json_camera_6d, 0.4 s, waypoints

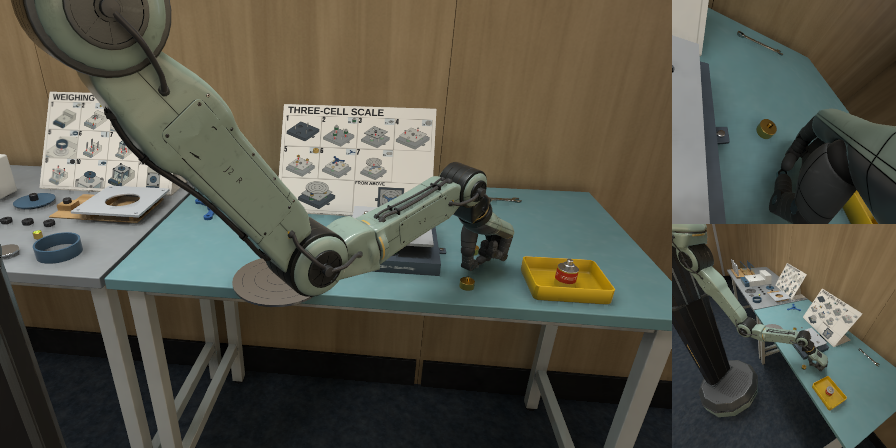R 313 95 1067, -1 90 44, 78 -27 56, 0, tips 23 42 129, 24 69 130, 8 53 78, -13 50 69. Base. Camera 1405, 0 -90 -44
{"arm": {"position": [0.313, 0.095, 1.067], "rotation": [-0.624, -0.345, 0.701, 0.782, -0.267, 0.564], "gripper": 0.000, "thumb": [0.023, 0.042, 0.129], "index": [0.024, 0.069, 0.130], "middle": [0.008, 0.053, 0.078], "ring": [-0.013, 0.050, 0.069]}, "base": [0.000, 0.000, 0.000]}

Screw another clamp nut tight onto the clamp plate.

{"arm": {"position": [0.313, 0.078, 1.059], "rotation": [-0.624, -0.345, 0.701, 0.782, -0.268, 0.563], "gripper": 0.000, "thumb": [0.023, 0.045, 0.127], "index": [0.025, 0.065, 0.129], "middle": [0.008, 0.053, 0.078], "ring": [-0.013, 0.050, 0.070]}, "base": [0.000, 0.000, 0.000]}
